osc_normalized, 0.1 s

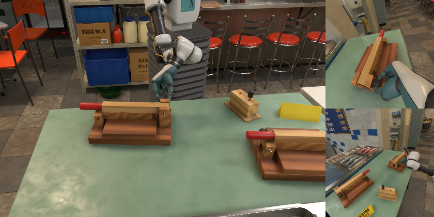R 615 -386 940, 73 -13 -67, -42 -86 -30, 7, tips 14 32 124, 16 63 125, 7 46 63, -10 43 55, -22 42 51. Base. Camera 1382 -745 1479, -75 34 -57, 41 91 0

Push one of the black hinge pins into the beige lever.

[0.000, 0.000, 0.000, 0.000, 0.000, 0.000, 0.79, -0.003, -0.016, 0.001, -0.001, 0.018, 0.001, 0.000, 0.000, 0.000, 0.000, 0.000, 0.000, 0.000, 0.000, 0.000, 0.000, 0.000, 0.000]
